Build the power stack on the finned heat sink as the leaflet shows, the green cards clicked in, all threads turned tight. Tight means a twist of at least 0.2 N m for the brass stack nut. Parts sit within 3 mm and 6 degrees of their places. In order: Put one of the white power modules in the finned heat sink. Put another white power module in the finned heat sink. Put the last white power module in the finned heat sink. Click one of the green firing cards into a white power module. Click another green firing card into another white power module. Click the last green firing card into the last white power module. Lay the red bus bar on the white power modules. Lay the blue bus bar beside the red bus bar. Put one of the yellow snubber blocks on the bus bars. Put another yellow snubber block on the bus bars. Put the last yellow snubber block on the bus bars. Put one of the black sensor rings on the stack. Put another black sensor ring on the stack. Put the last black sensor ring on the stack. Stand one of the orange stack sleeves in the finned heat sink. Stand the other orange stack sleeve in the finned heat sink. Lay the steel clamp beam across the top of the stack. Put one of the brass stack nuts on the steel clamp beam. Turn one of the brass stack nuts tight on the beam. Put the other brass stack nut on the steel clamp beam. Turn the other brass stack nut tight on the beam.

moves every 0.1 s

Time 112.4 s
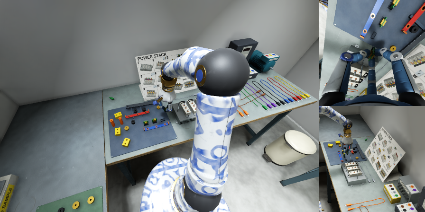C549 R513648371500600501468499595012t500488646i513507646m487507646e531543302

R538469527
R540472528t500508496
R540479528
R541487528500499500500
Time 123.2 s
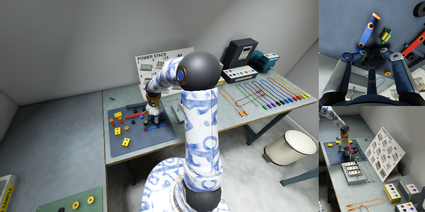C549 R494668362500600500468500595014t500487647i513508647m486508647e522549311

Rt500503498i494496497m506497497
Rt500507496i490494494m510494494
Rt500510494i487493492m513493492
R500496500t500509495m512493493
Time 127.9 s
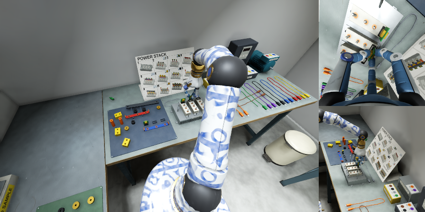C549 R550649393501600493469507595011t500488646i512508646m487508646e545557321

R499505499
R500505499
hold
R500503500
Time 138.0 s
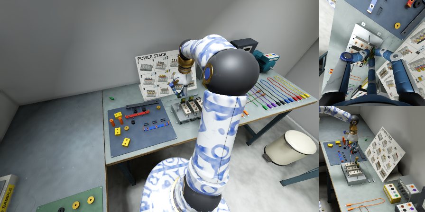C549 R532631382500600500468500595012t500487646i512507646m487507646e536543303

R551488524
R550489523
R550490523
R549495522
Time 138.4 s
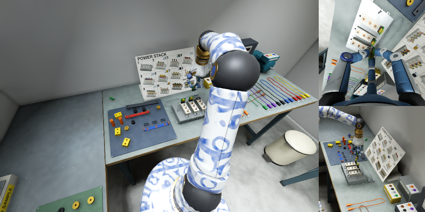C549 R553627392500600500468500595011t500487646i512507646m487507646e542548311

R542512519
R531529515500500499500e518518519
R516540508
R505542503
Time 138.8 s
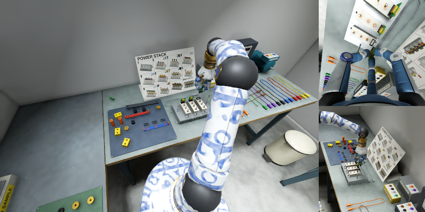C549 R564639396500600499467501595011t500487646i512507646m487507646e549556319

R500534500
R499523500
R500511500
hold
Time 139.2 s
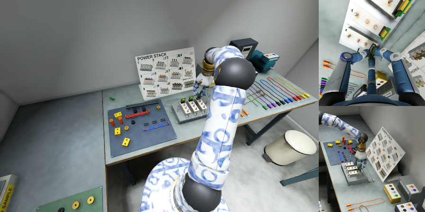C549 R564647397501600499467501595011t500487646i512507646m487507646e550558321

R500500500
hold
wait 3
R499502501496500499500
R498504503493500498500
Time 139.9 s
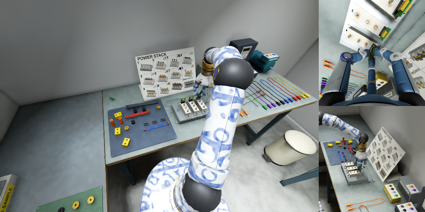C549 R564648397502600496468504594011t500487646i512507646m487507646e550559322

R498504503494500498500
R499501501
hold
hold
hold
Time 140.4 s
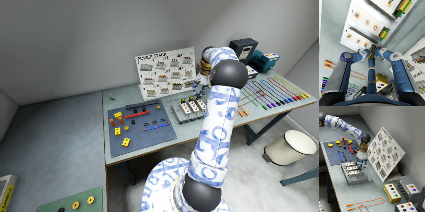C549 R563649397503600492468508594011t500487646i512507646m487507646e549561325

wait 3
R500501501
R500503501
R500505501
R500505500
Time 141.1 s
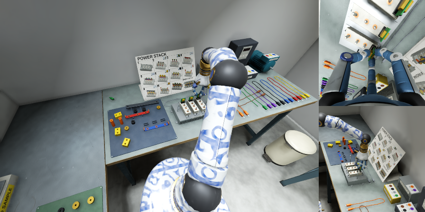C549 R563650398503600493468508594011t500488646i512507646m487507646e549562326

R500505500
hold
hold
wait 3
R501504499t500512494i481491489m519490489
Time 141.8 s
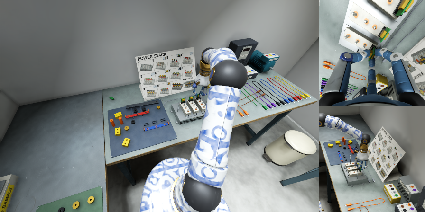C549 R563650398503600493468508594011t500488645i512507646m487507646e549562326

R501505498t500517491i476488484m524487484
R501508498t500517490i475487483m525487483
R501510499
R501512499499501500500t500516491
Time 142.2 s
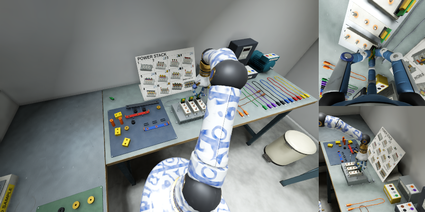C549 R564651398503600493467507594010t500489645i512507646m488507646e549562326

R501513499
hold
hold
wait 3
R500504499
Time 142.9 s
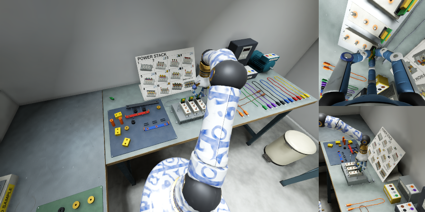C549 R564652398503600493468508595010t500489645i512507646m488507646e550562326

R500499499
R501498499
hold
hold
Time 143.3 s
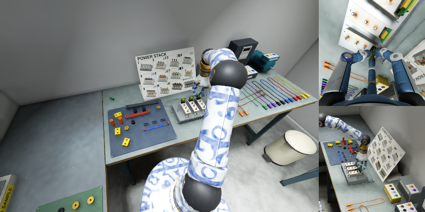C549 R564651397503600492468508594010t500489645i512507646m488507646e549562326

hold
R500499499
hold
Rt500517490i476486483m524486483
hold
Rt500513493i481489488m519489488
Rt500504498i493496497m507496497
Rt500499500i500501500m500501500
Rt500499500i501501500m499501500
Rt500498500i501500500m499500500
Ri502500499m498500499
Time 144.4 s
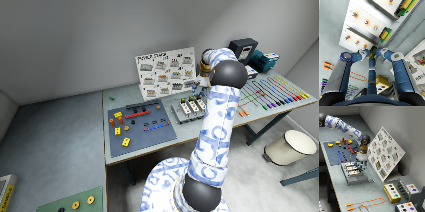C549 R564651397503600492468508594015t500487645i514509647m486509647e549562326

R500500500t500495500i504502499m496501499
Rt500494501i505502500m495502500
Rt500494501
Ri502501501m498501501
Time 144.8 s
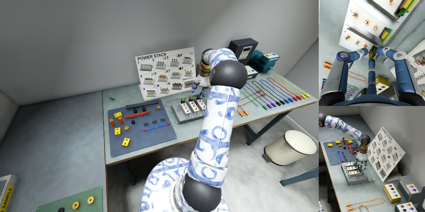C549 R564651397503600492468508594026t500480646i518511646m481511646e549562326

R500498500
R500490500t500499500
R500482500m501500500
R500488500
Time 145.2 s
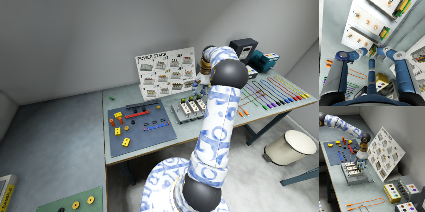C549 R564646397503600492468508595027t500479646i519511647m481511647e549561325

R500499500
R500504500
hold
hold
hold
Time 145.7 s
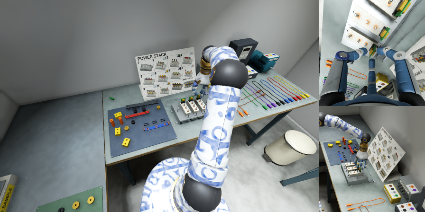C549 R564647397503600492468508594027t500479646i519511647m482511647e549561325

R500490500500501500500t500502500i497498499m503498499
R497479499500504500500t500508497i490494495m510494495
R482476496501511500500t500502499i496498498m503498498
R464481493501518500500t500507497i490494496m510494496
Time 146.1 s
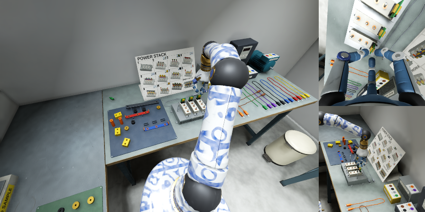C549 R561641397502600493475508597014t500484645i513507644m488507644e547559323

R451494491501524501500t500497502i504502503m495502503
R446507490501528501500t500497502
R445514490501532500500
R445515490501534500500i503502501m497502501
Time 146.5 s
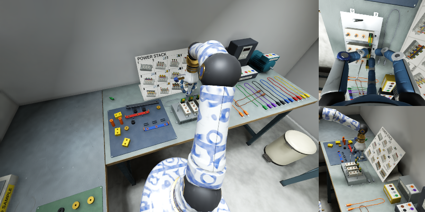C549 R540642393500600494514506599020t500481646i516509646m484509646e537553319

R447515490501534500500
R447515490502534500500
R447515491502535500500
R446515490502535500500
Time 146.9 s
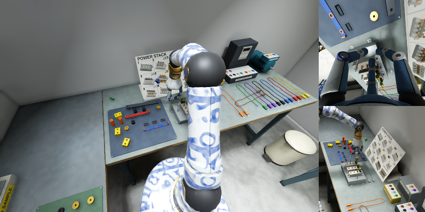C549 R518648388499600497559503580022t500481647i517510647m483510647e527552316

R446515490501533500500
R445516490501531500500
R447519490500527499500
R452521491500523499500
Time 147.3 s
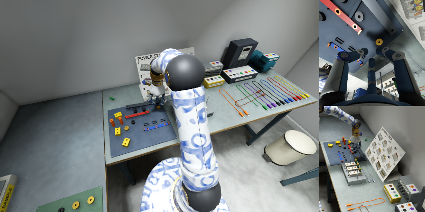C549 R495656384500600499588501547022t500481647i517510647m483510647e514553316

R466521494500516500500
R481519496501510500500
R493511498
hold
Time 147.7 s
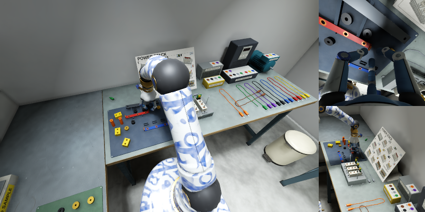C549 R485663382500600500595500532022t500481647i517510647m483510647e508556317

R500500500500500501500
hold
R500500500500500500500
R500499500
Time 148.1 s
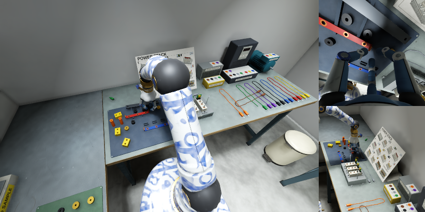C549 R485663382500600500595500532022t500481647i517510647m483510647e508556317

hold
hold
R502505500
R502510500
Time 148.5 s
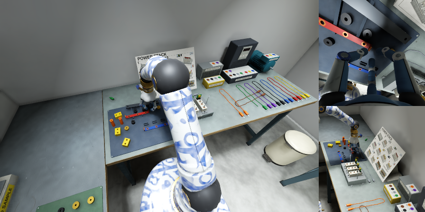C549 R486664382500600500595500532022t500481647i517510647m483510647e508557317

R502514501
R501515501
R500513500
R500509500
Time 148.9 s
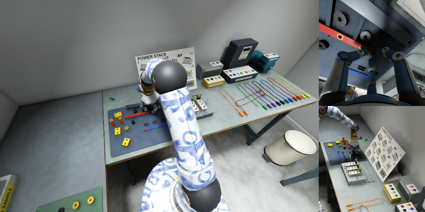C549 R486670382500600500595500532022t500481647i517510647m483510647e507559319

R500505499
hold
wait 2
Rt500499500
Rt500505500i496497500m504498500
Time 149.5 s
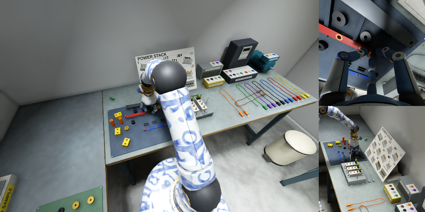C549 R486671382500600500595500532022t500481646i517510647m483510647e507559320

hold
Ri496497500m504498500
Rt500499500i495498500m505497500
Ri495498500
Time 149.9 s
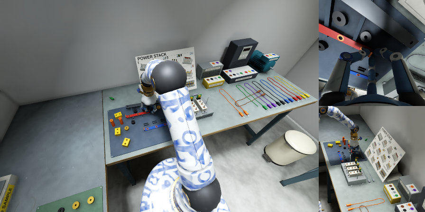C549 R486671382500600500595500532013t500485647i512507647m487507647e507559320

Ri495498500m505497500
Ri495497500m505497500
Ri495497500m505497500
Ri495497500m505497500
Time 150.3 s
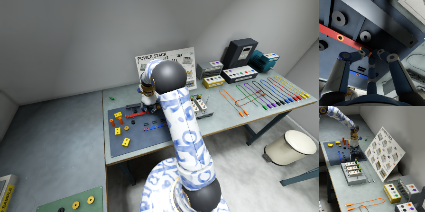C549 R486671382500600500595500532006t500484646i507504647m492504647e507559320

Rt500514494i483490488m517490488
Rt500527484i468482470m532482470
Rt500535474i461478452m540478452
R500495500t500533475i462478454m539479454
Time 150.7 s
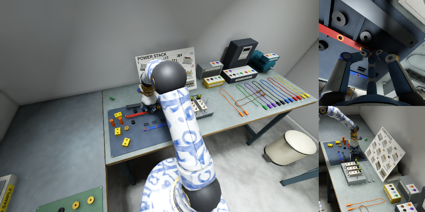C549 R486671382500600500595500532000t500488645i504502646m495502646e507559320

R500488500t500533475i462478454
R504478501i462478455
R510468501t500532476
R522464502
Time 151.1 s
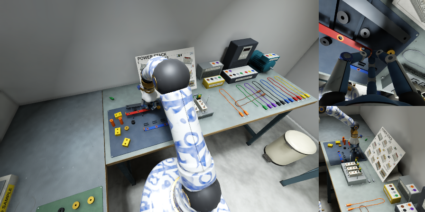C549 R488663383500600500595500532000t500488645i504502646m495502646e509556317

R537467504
R549473506
R554479507
R555482507
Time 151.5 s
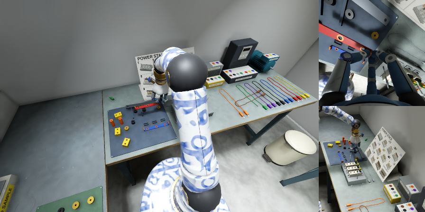C549 R506651385500600500595500532000t500488645i504502646m495502646e518551313

R555483507
R555482506
R555482506
R555482507
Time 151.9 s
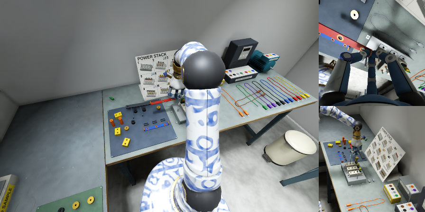C549 R528644388500600500595500532000t500488645i504502646m495502646e526549313

R555483507
R556483507
R556483506
R556485506e524506507
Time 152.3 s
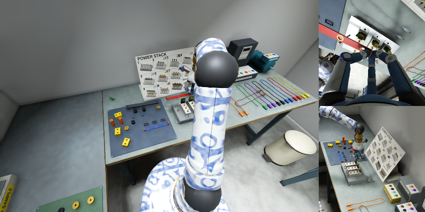C549 R552637391500600500595500532000t500488645i504502646m495502646e534550315

R556489507
R548502506
R531520504
R515529502
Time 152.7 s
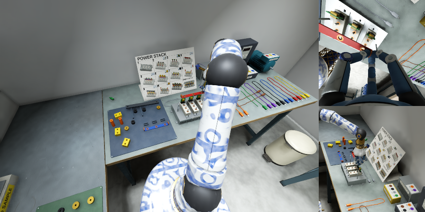C549 R571638393500600499595501532000t500488645i504502646m495502646e543555319

R505527501
R501517500
R500507500
hold
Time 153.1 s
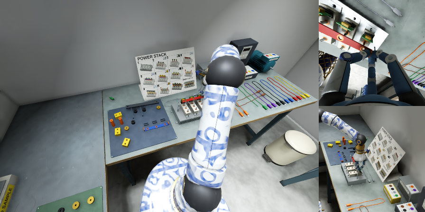C549 R572646393500600499595500532000t500488645i504502646m495502646e544557322

hold
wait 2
R499507500500499500500
R499514500499499499500
R499514500
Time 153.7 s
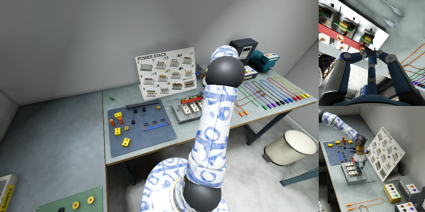C549 R572649393501600499595500533000t500488645i504502646m495502646e544557322

R499509500500500500500
R500507500
R500507500
R500508500
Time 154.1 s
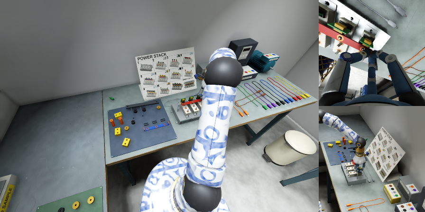C549 R572653393501600499595499533000t500488645i504502646m495502646e544559324

R500507500
R500504500
hold
Rm539478455
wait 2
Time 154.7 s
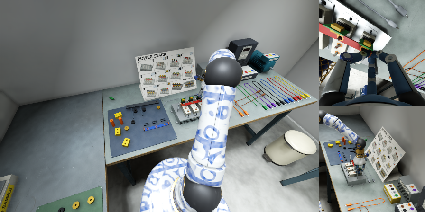C549 R572655393501600499595499533000t500488645i504502646m495502646e544559324

R500500500t500518490i477487481m524487481
Rt500501500i499500500m501500500
Rt500499500i501500500m499500500
Rt500499500i501500500m499500500
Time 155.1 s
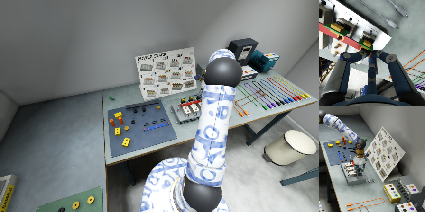C549 R572655393501600499595499533003t500486646i506504647m493504647e544559324

Rt500498499i501500499m499500499
Rt500498499i501500499m499501499
Rt500497499m498501499
Ri501500500
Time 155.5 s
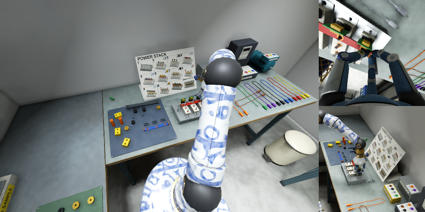C549 R572655393501600499595500533006t500484644i507504646m492504646e544559324

Rm499500500
hold
R499496499t500498501
R499490499
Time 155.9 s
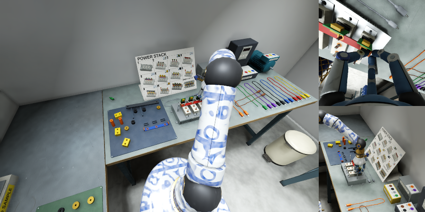C549 R572654393501600499595500533007t500484644i508504646m491504646e544559324

R500479499
R500467500t500499501i502502500m498502500
R500457500t500500501i505504500m496503500
R498450499t500501501i505503500
